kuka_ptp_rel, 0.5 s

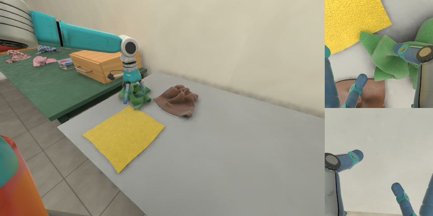R joints 64 60 -66 116 81 -87 16, 402 -238 259, 0 0 -100, 62 78 0, 60, tips 0 -37 124, 96 0 109, 0 36 123, -92 0 112. L joints 38 55 -50 72 68 -75 -52, 474 441 88, 0 1 -100, -32 95 1, 55, tips 0 34 123, 93 0 111, 0 -34 123, -93 0 111. Torso joints 583. Base. Head 34 40. Camera 146 48 406, 63 43 -65, 57 -82 0

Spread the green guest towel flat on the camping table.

R: GRIP(59.4)
L: PTP_REL {A1 -0.76, A2 -3.99, A3 -1.97, A4 -4.83, A5 -1.53, A6 3.59, A7 -6.77}
L: GRIP(56.2)
L: SET_index({index_x -1.4, index_y 0.0, index_z 1.5})
L: SET_ring({ring_x -0.2, ring_y 0.0, ring_z 0.4})
